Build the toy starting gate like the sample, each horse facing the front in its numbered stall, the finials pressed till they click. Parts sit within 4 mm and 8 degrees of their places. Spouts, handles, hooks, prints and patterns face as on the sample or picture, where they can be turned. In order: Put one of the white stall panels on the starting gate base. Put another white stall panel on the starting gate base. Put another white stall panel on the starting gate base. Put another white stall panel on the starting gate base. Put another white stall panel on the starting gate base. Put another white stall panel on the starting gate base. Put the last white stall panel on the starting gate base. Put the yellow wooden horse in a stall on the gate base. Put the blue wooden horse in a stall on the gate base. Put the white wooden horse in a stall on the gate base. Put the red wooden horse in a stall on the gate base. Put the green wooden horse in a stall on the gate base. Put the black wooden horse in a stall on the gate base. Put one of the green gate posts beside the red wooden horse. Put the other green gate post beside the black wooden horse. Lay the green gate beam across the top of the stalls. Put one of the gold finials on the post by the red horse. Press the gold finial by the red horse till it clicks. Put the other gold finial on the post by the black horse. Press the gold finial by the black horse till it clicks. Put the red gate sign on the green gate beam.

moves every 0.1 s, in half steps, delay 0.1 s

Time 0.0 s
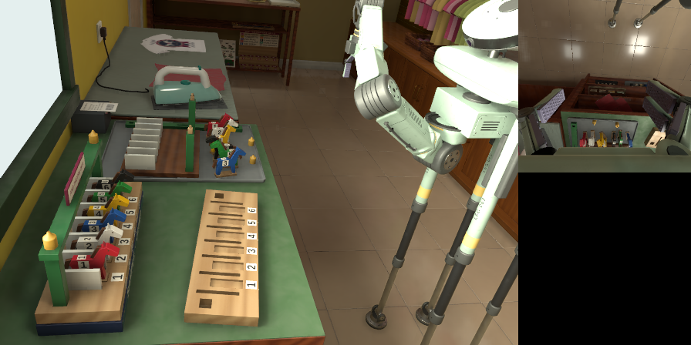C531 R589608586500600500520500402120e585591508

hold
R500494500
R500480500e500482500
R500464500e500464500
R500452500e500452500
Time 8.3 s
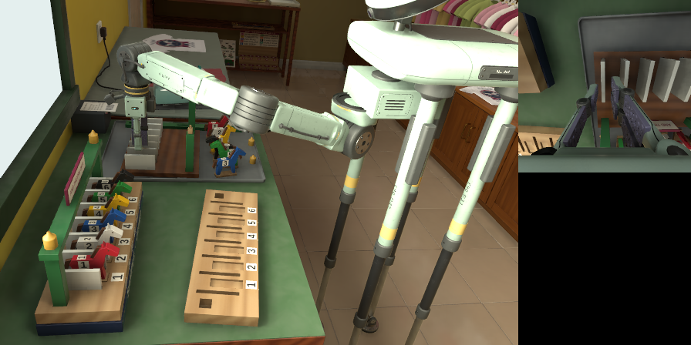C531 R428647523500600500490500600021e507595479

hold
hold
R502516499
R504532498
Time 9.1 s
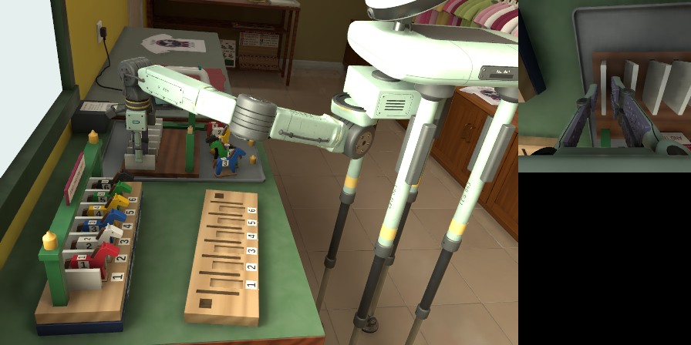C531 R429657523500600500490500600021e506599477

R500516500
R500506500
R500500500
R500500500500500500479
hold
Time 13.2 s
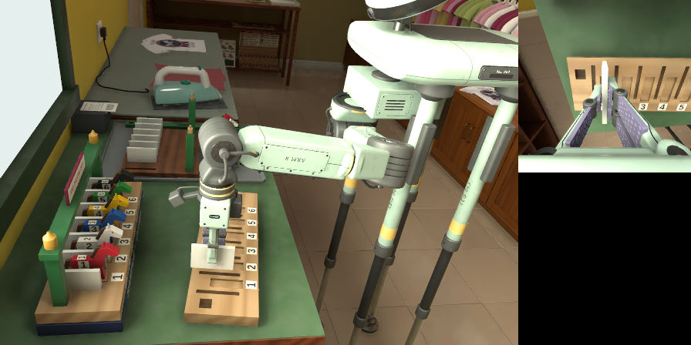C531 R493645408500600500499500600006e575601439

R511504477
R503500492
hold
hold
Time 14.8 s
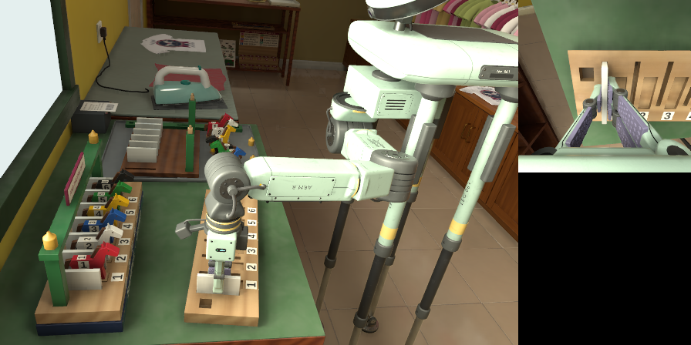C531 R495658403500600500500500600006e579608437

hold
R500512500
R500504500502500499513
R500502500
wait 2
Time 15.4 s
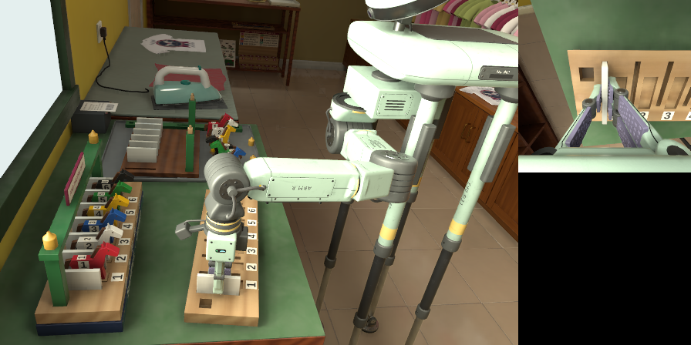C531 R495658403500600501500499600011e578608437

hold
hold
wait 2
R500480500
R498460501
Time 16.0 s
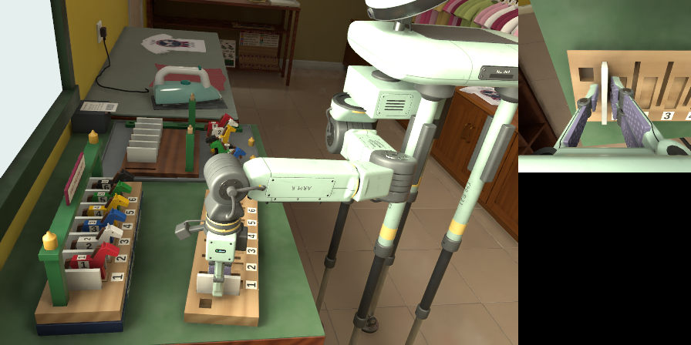C531 R495658403500600501500499600020e578608437

R493430510
R489414525
R475414551
R462434575500498500503
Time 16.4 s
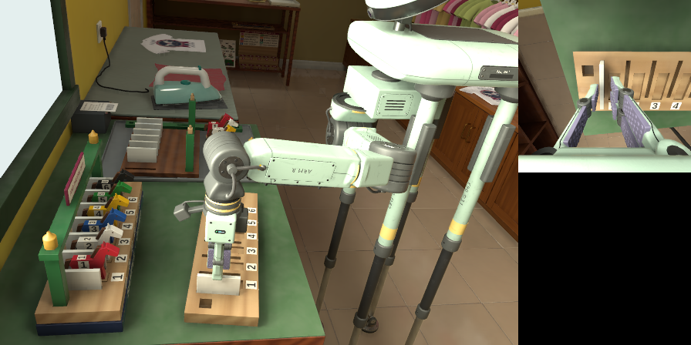C531 R494646406500600501500499600020e577602438

R451462594500498500503
R448480601500498500503
R447494604500498500500
R446500607
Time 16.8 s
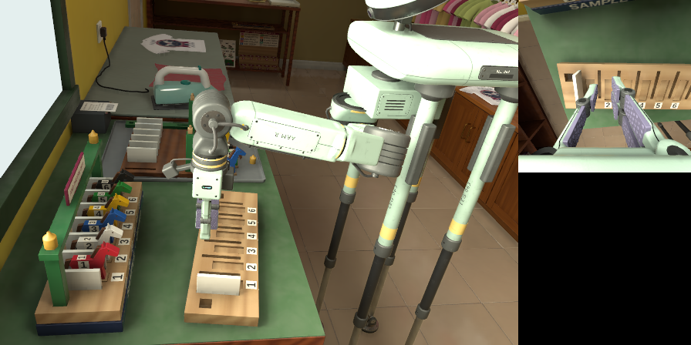C531 R485636423500600500499500600023e572595441

R449506603502498499500
R448506601500496500500
R445506605
R447504604
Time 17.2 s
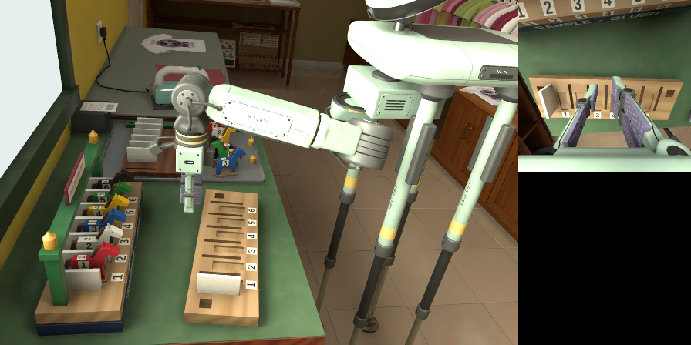C531 R474637444500600500496500600023e563593443

R447506604502498499500
R447506604
R447506604501498502500
R448506606501498502500
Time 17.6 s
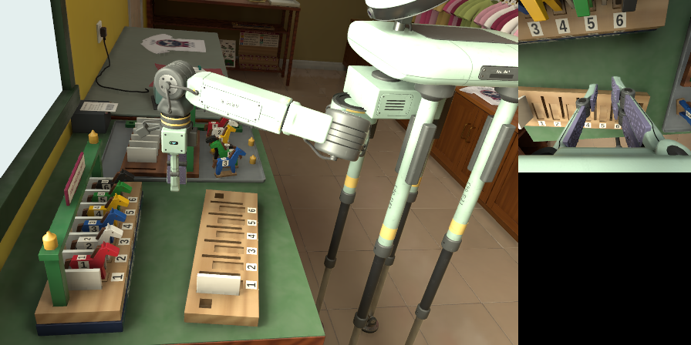C531 R463638465501600500495500600023e550591447

R449506603
R446506602500498500500
R445506605500498500500
R447508604501496502500
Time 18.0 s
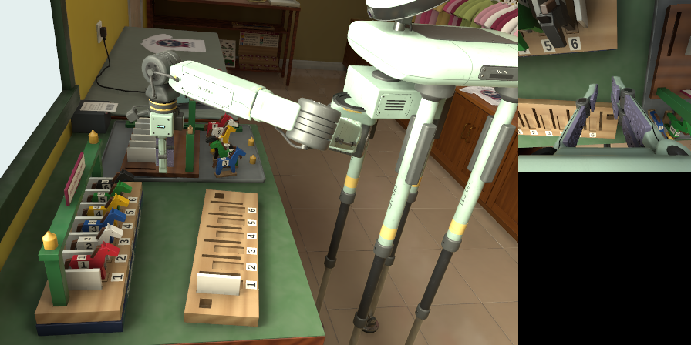C531 R452639487501600500494500600023e535590454

R449510603
R448510601
R448512601500498500500
R447516604
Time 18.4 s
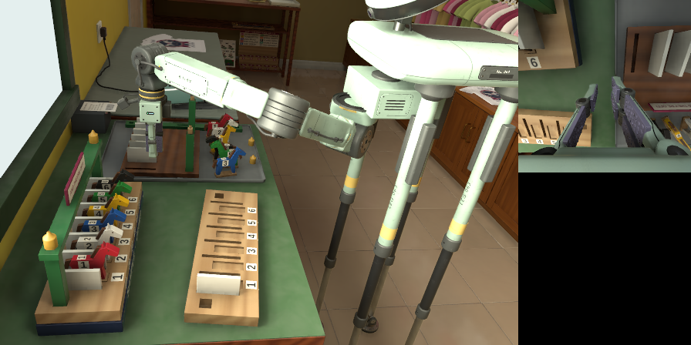C531 R441641508500600500492500600023e520590466

R451522598
R453526593501498502500
R465530567
R479528541
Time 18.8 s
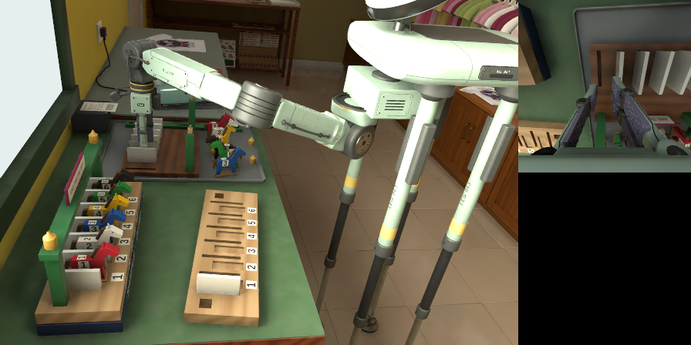C531 R431645528501600500490500600023e506593481

R492520515
hold
hold
R500498500
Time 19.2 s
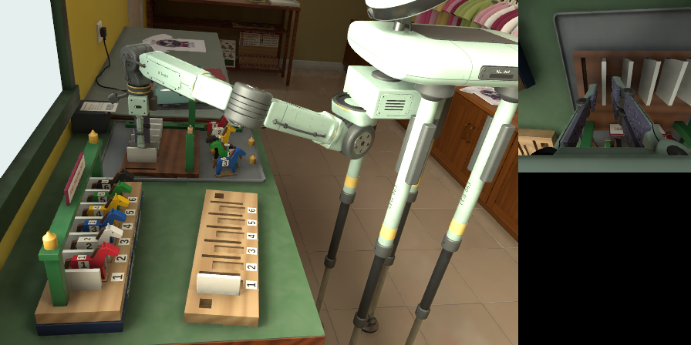C531 R428649533500600500490500599023e503595484

R500500500
R500512500
R499528498
R499544498
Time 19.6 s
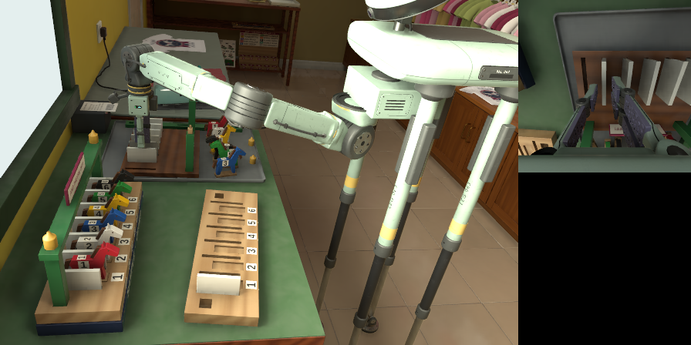C531 R428650533500600500490500600023e503596484

R499550498
R500542500
R500526500
R501514502
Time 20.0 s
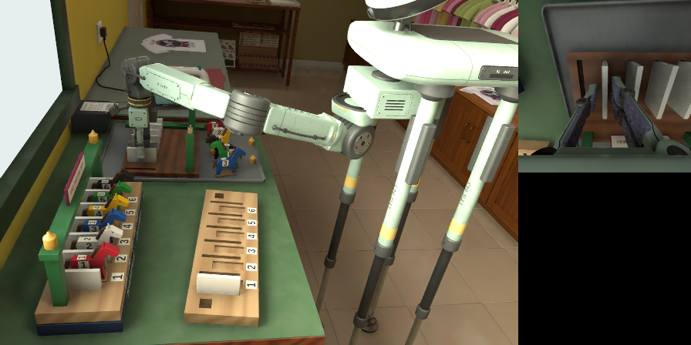C531 R428659533500600500490500599023e503600483

hold
hold
R500500500500500500477
hold
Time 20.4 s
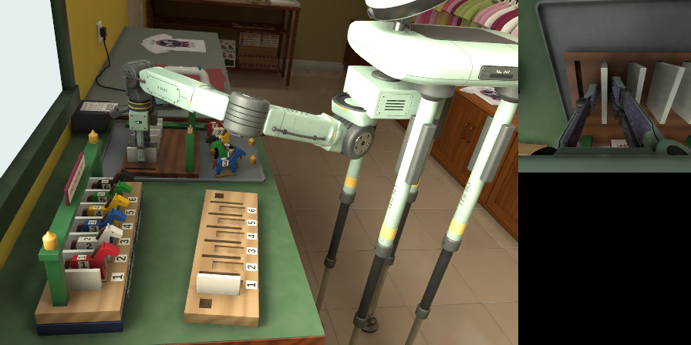C531 R428660533500600500490500599023e502600482

hold
hold
hold
hold
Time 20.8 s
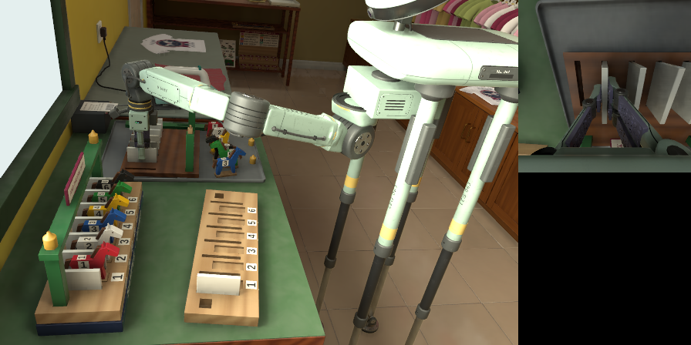C531 R428660533500600500490500599007e502600482

hold
hold
hold
hold
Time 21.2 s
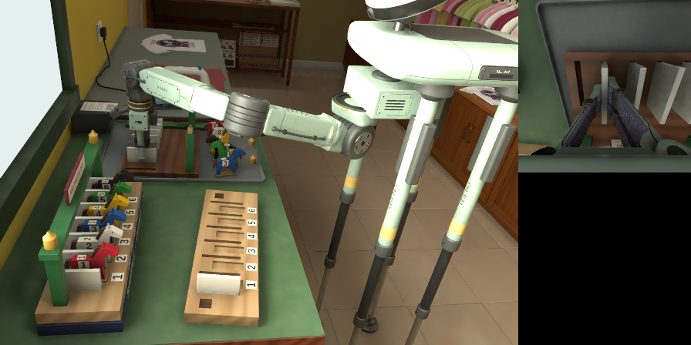C531 R428660533500600500490500599007e502600482

R500482500
R503464496
R516444482
R532438461
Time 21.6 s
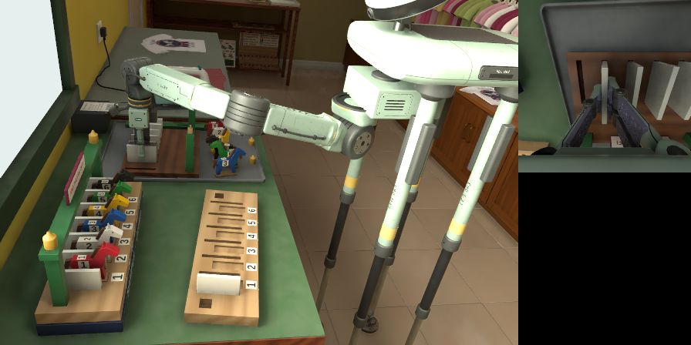C531 R428657533500600500490500600006e503599483

R550442437500502500500
R563456422
R569472412499502498500e567498420
R570478410e568518418
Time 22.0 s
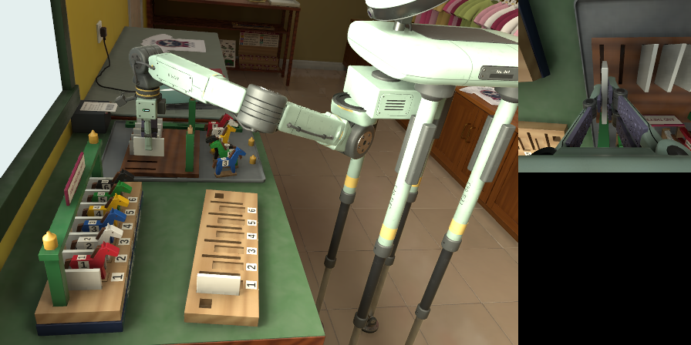C531 R437646522499600500491500600006e513592473

R568484409501502497500e570520423
R566488410
R569492406499502498500
R564494406499504498500
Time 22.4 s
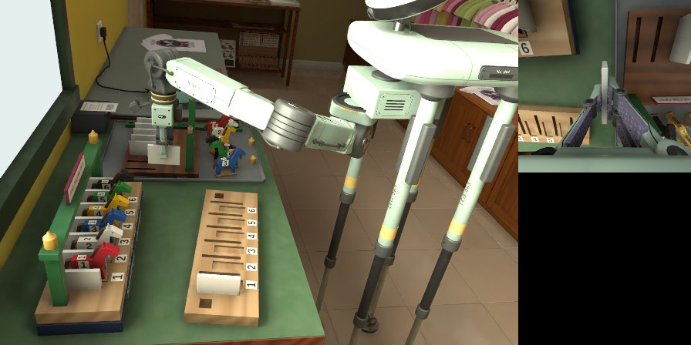C531 R451642504500600500492500600006e528594457

R563496402
R561498403
R558498402500502500500
R557500400
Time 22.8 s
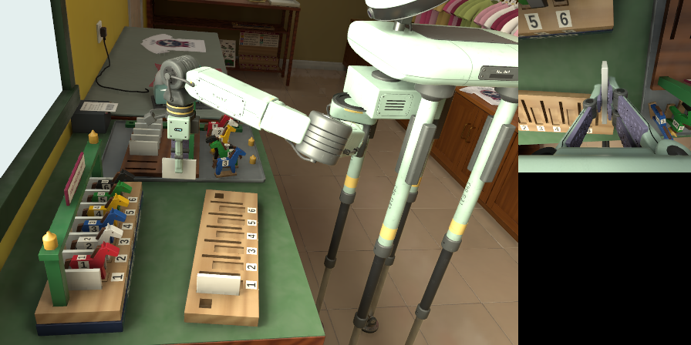C531 R464641485500600500494500600006e545595447

R553500400499504498500e578502477
R550500399e574498483
R548500396499502498500
R548500394500502500500
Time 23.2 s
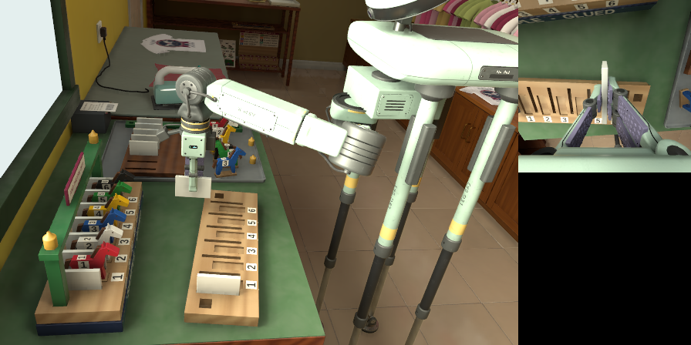C531 R476641464500600500496500600006e562596442

R546502395
R542504396498502501500
R541508395497502499500
R540510395
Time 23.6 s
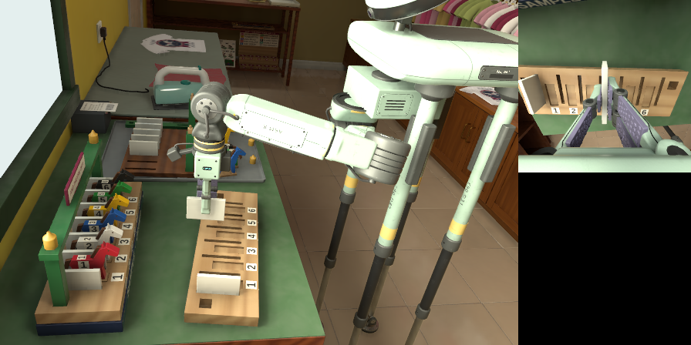C531 R485642443500600500497500600006e574599439

R538516396499502498500
R534520407
R523524432498502501500
R515524457498502501500
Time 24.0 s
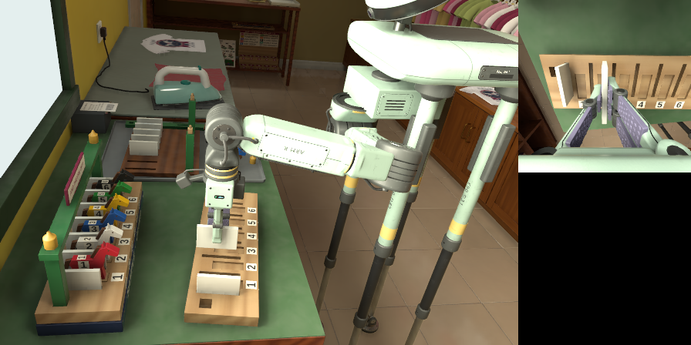C531 R493645422500600501499499600006e580603438

R507516481
hold
hold
R499500503
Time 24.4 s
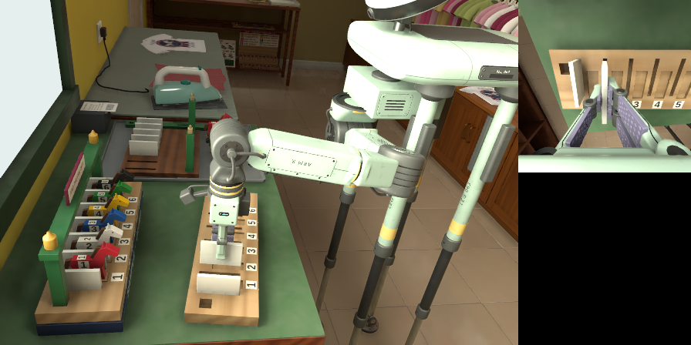C531 R495648417500600500500500600006e581605438

R498502501
R500514500
R500528500
R501532502
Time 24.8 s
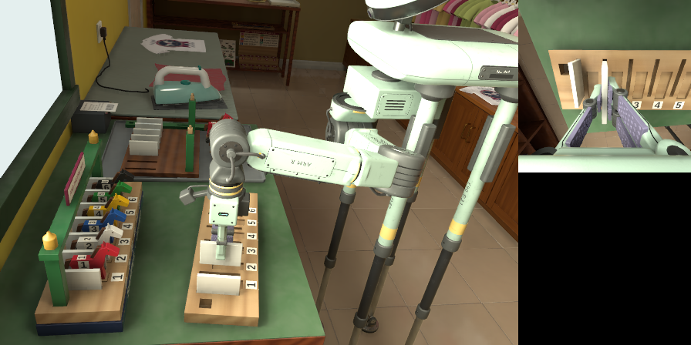C531 R495649417500600500500500600006e581605437

R501526502
R500520500
R500518500
R500520500
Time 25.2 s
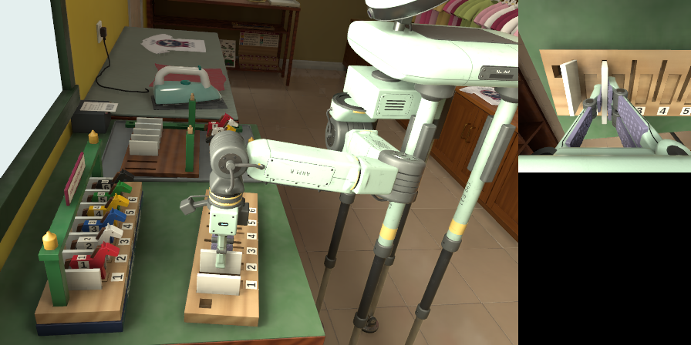C531 R495655417500600500500500600006e582608437

R500524500
R500526500
R499526498
R499522498
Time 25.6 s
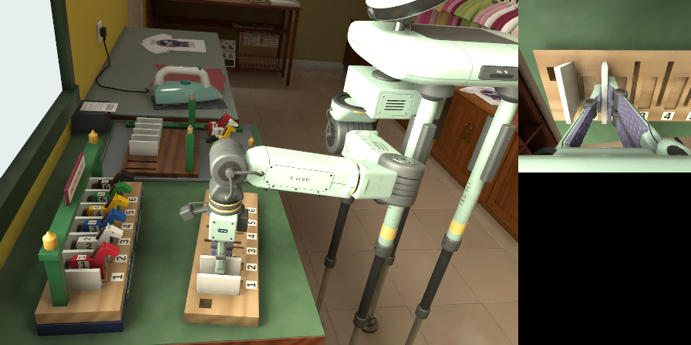C531 R495658417500600499500501600006e583610437

hold
hold
R500512500
R500504500502500499513
R500502500
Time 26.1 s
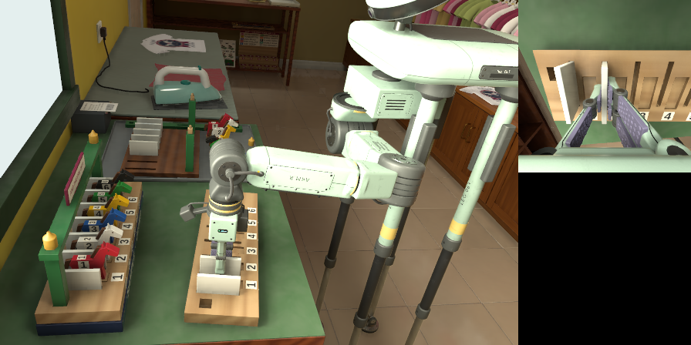C531 R495658417500600500500500600006e582610437

hold
R501496502
hold
hold
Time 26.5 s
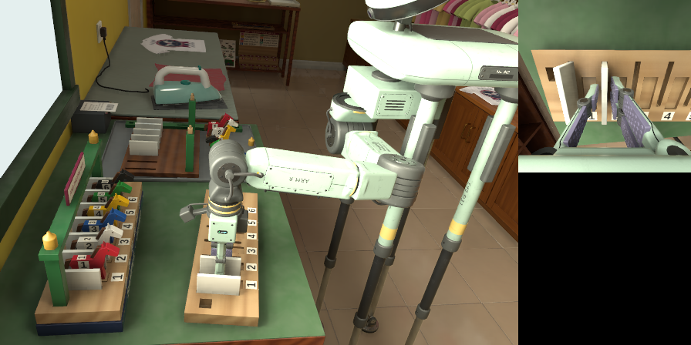C531 R495658417500600500500500600020e582610437

hold
R500482500
R498462501
R495432509
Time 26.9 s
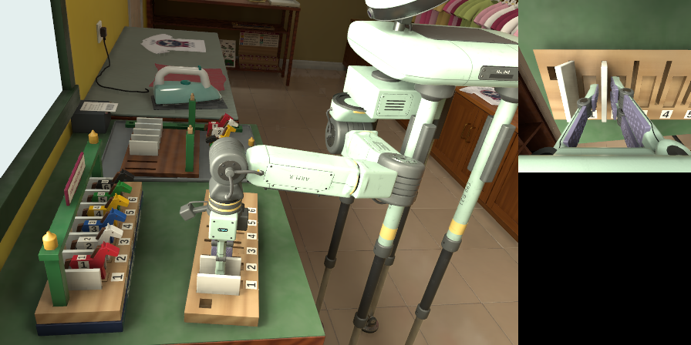C531 R495656417500600500500500600020e582609437

R488416521
R473426550500498500500
R459452579500498500503
R450480596500498500503
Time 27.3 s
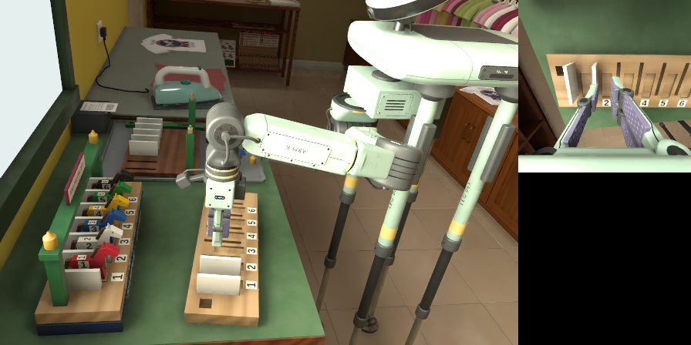C531 R491642424500600500499500600020e579602438

R447494600500498500500
R444502603500498500500
R446502602500498500500
R446502602
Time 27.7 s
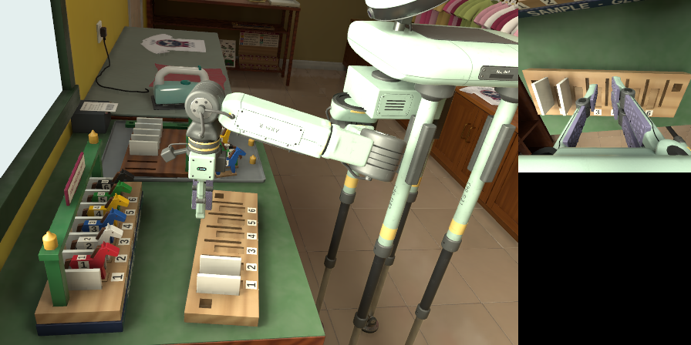C531 R480640444500600499498501600023e570598440

R446502602502498499500
R445502601501496502500
R447502600
R446502602501498502500
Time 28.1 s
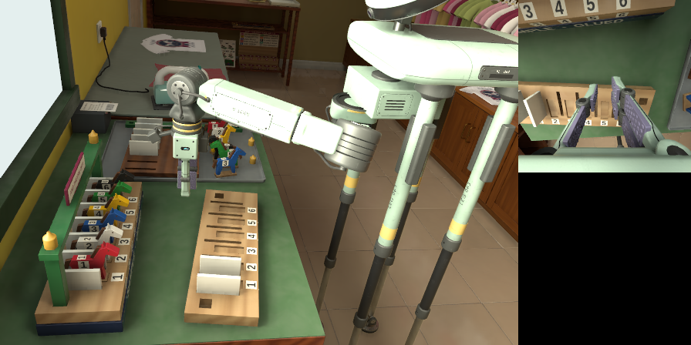C531 R469640465500600499495501600023e557595443

R445502605502498499500
R446502602
R446500602500498500500
R447500600
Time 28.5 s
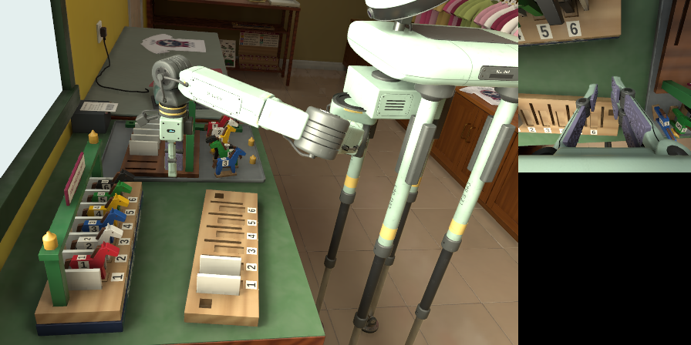C531 R458641486501600500494500600023e542593449

R448502601501498502500
R446504602501498502500
R447504600501498502500
R446506602501498502500
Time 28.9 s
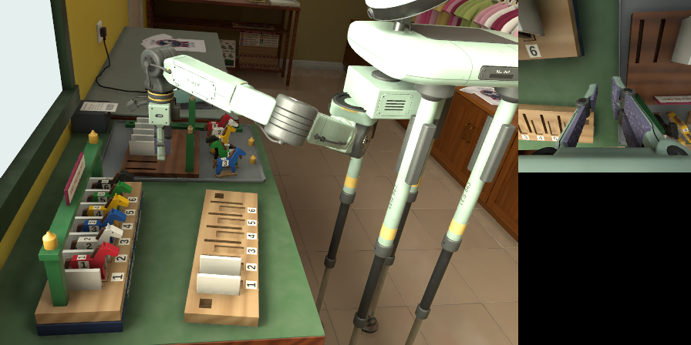C531 R447641506501600500493500600023e526592460

R447508600501498502500
R446510602500498500500
R445512601500496500500
R448516597
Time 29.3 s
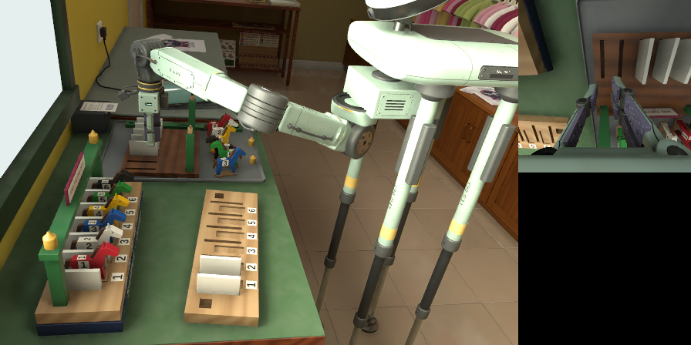C531 R436643527501600500491500600023e511592474

R454522590
R466528564
R478528539
R489518514
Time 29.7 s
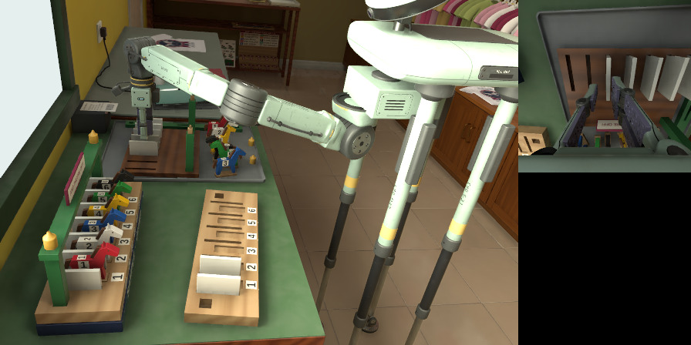C531 R427648543501600500490500600023e500596490

hold
hold
hold
R500514500
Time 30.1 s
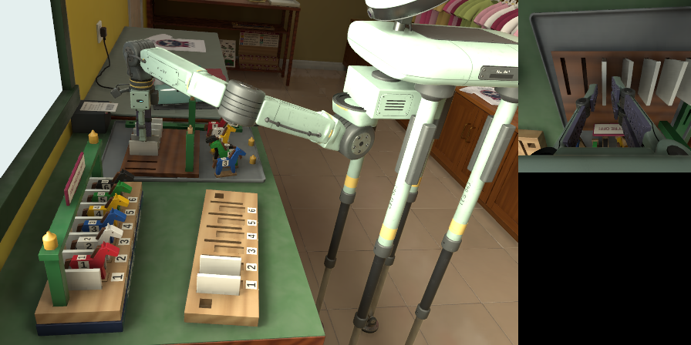C531 R427649544500600500490500600023e499597491

R500528500
R501544497
R501548497
R500542500
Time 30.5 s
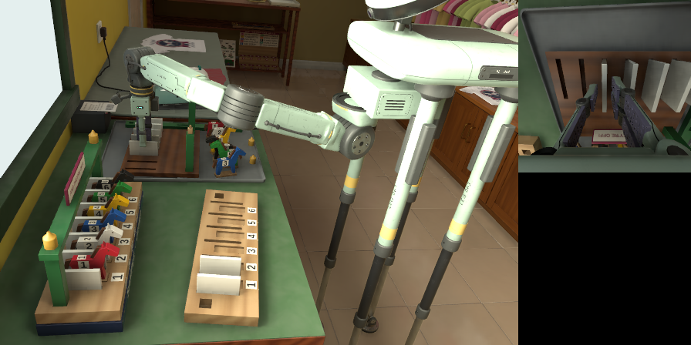C531 R427655544500600500490500600023e499599490

R500528500
R500512500
R500504500501498502500
hold
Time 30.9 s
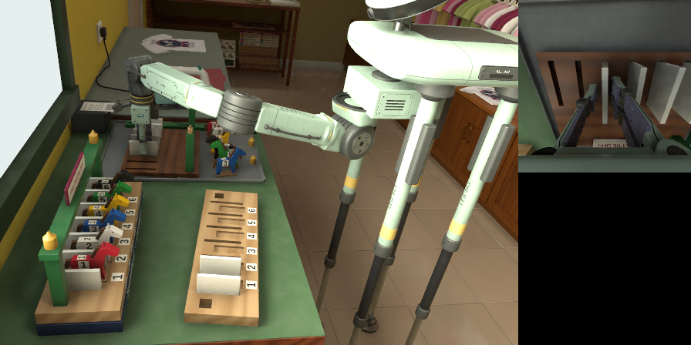C531 R427660544500600500490500600023e498602489

R500500500500500500477
hold
hold
hold
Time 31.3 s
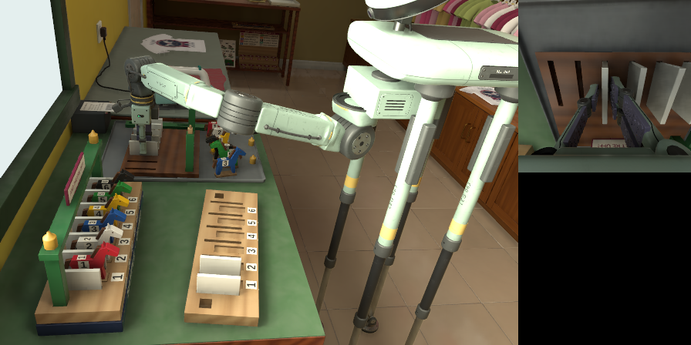C531 R427661544500600500490500599016e498602489

hold
hold
hold
hold
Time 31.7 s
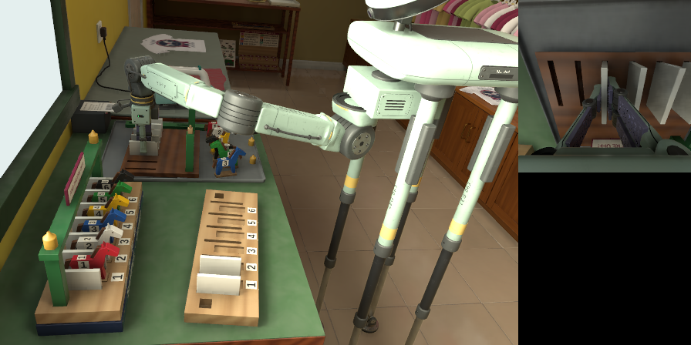C531 R427661544500600500490500599007e498602489

hold
hold
R500482500
R503462496
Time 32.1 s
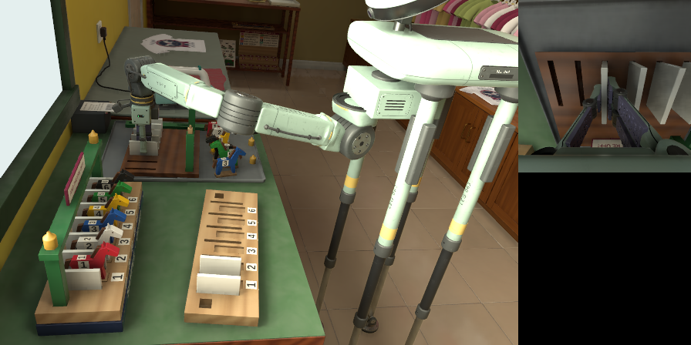C531 R427660544500600500490500599006e498602489

R515442475
R529434449
R545442422500502500500
R554458407e558480420
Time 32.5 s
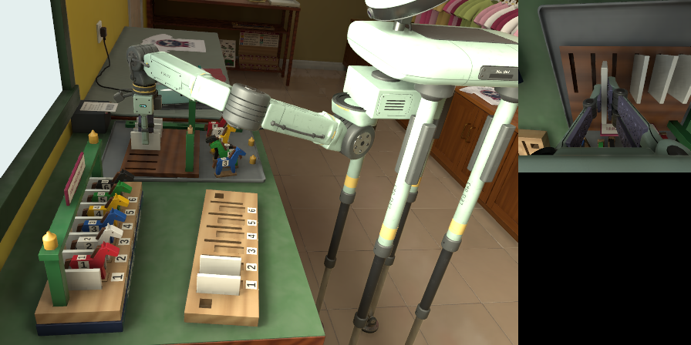C531 R431649537499600500490500599006e502597485

R559472400499502498500
R562478396501502497500
R564484395501504497500
R563490393
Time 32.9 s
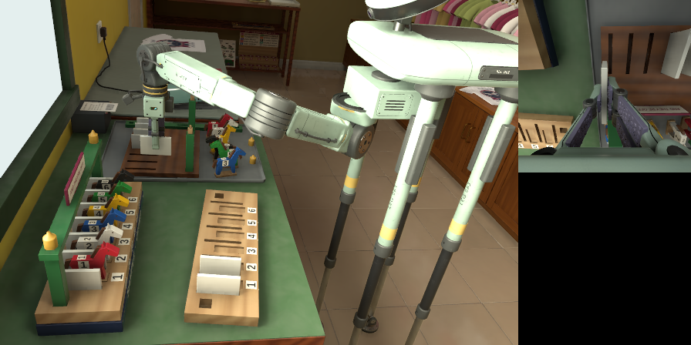C531 R443643517499600500492500600006e516593469

R559494395499502498500
R561494394499502498500
R562496396499504498500
R562498396
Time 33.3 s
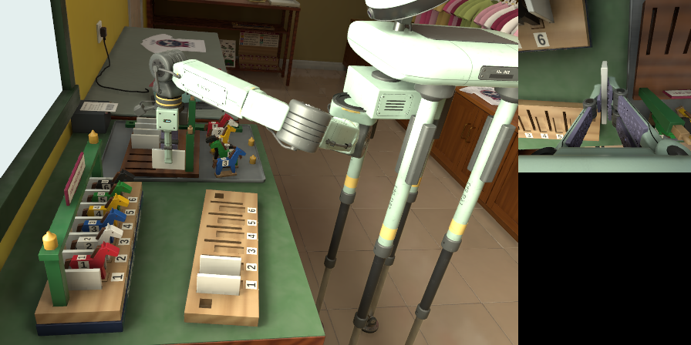C531 R455641496499600500493500600006e533592455

R563500393
R560500397500502500500
R558500398499504498500
R560500397
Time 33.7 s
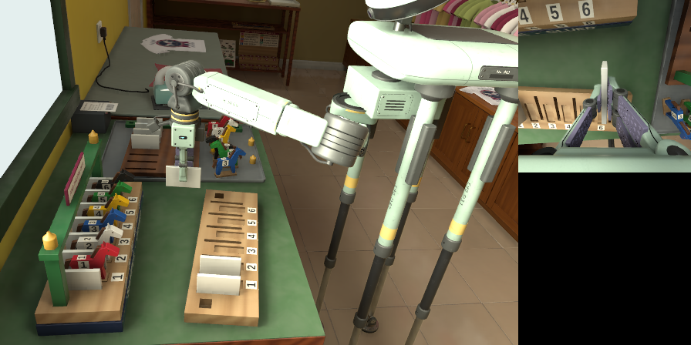C531 R468641475499600500495500600006e551594445

R563502393499502498500
R563504393500502500500
R561506394500502500500
R559510400500502500500
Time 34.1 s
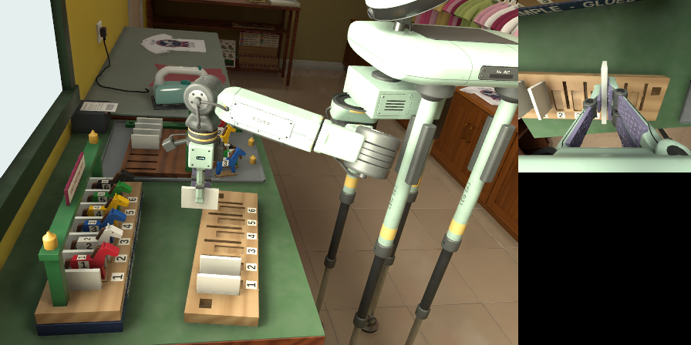C531 R481642453499600501497499600006e567597440

R559516400499502498500
R557520405497504499500
R541524432
R525526455
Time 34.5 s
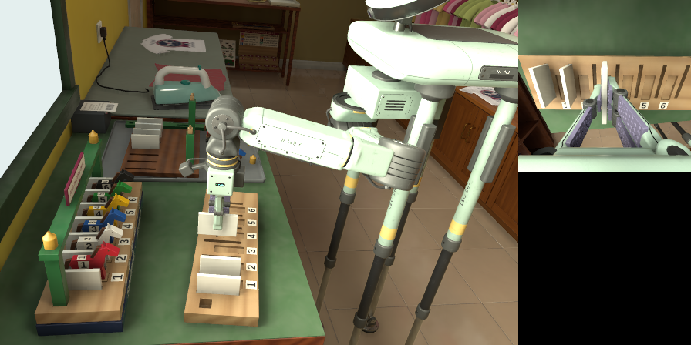C531 R493645434500600500499500600006e580601439

R510518480
hold
R501500502500500500500
R499500503
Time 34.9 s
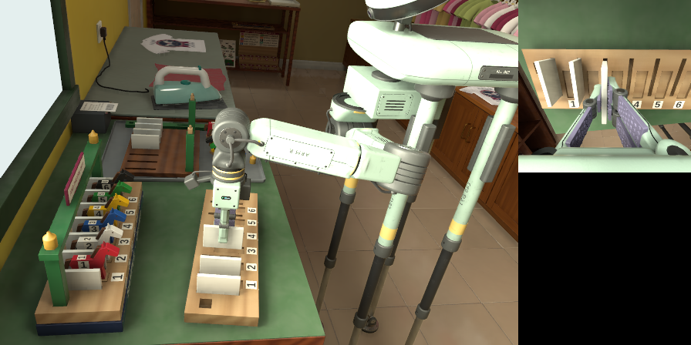C531 R495648430500600500500500600006e584603438

hold
hold
R500514500
R500528500
R500532500
